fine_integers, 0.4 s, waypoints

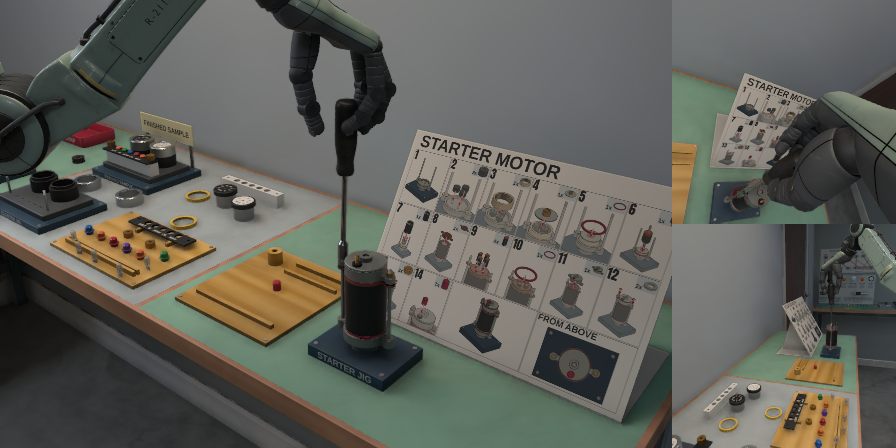R 667 148 330, -1 -4 -100, 89 45 -3, 36, tips 16 32 149, 28 84 151, 5 90 150, -17 61 143. Base. Camera 764 -689 580, -10 90 -42, 99 11 -1
66696,14769,33020,16469,26616,-632,3621,1637,3181,14916,2765,8430,15088,522,8992,14987,-1687,6082,14311,0,0,0

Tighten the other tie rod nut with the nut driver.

66707,14767,33016,16469,26614,-635,2788,1769,3922,14858,2765,8230,14988,492,8913,14994,-1593,6261,14310,-38,-1,-7
